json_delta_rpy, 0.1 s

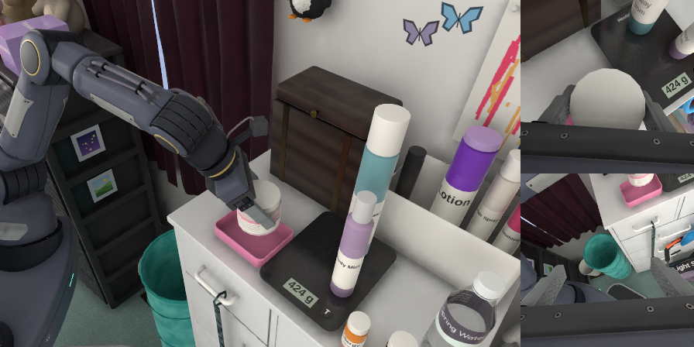R 278 -122 265, 43 55 -72, 54 -79 -28, 110. L 617 17 101, 56 8 -83, 13 -99 0, 78. Camera 583 -483 609, 4 75 -66, 100 -3 2

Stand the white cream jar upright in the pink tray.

{"left": {"position": {"x": -2.0, "y": 0.8, "z": -4.3}, "rotation": {"roll": 0.1, "pitch": 0.3, "yaw": 0.5}, "grip": 0.63}}
